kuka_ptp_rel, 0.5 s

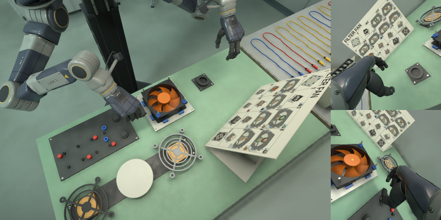R joints 46 67 -72 113 55 -82 28, 471 -107 103, 1 0 -100, 88 48 1, 12, tips 18 28 106, 18 66 108, 6 44 74, -10 40 66, -22 39 60. L joints 77 58 -52 117 59 -99 14, 423 350 146, 1 0 -100, -100 0 -1, 62, tips 15 -8 124, 23 -85 125, 6 -85 125, -10 -40 66, -22 -39 60. Torso joints 551. Base. Camera 785 -153 680, -40 24 -88, 51 86 0

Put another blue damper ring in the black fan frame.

R: PTP_REL {A1 22.31, A2 -5.26, A3 -0.08, A4 3.21, A5 14.13, A6 1.73, A7 -28.53}
R: GRIP(11.8)
L: PTP_REL {A1 -0.17, A2 0.22, A3 0.12, A4 -0.13, A5 0.11, A6 -0.08, A7 0.11}
SET_torso({t1 -1.1})
